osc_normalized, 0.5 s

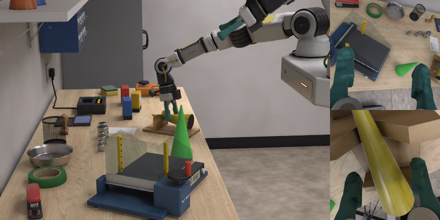R 507 -395 65, -15 17 -97, -51 -86 -7, 60. L 410 142 456, 79 -23 -57, -22 -97 9, 72. Camera 661 1580 645, -6 -96 -27, -100 7 -1

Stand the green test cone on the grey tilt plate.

[-0.047, -0.027, 0.466, -0.171, -0.269, -0.023, -0.87, 0.107, -0.427, -0.462, 0.129, 0.184, -0.171, -0.92]
